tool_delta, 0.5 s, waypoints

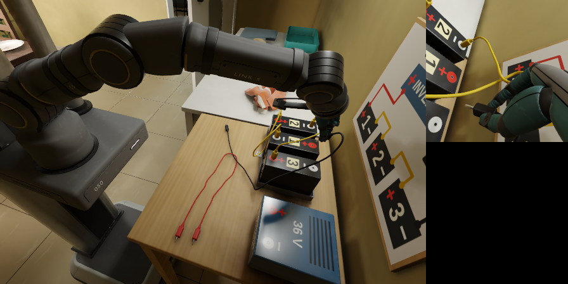R 278 327 354, 25 96 -14, 67 -7 74, 2, tips 14 29 104, 13 50 105, 6 38 52. Base. Camera 545, 1 71 71, 100 -2 0

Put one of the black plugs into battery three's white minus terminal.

R505492547502458495498t501511496i502488496m500500500 B500500500
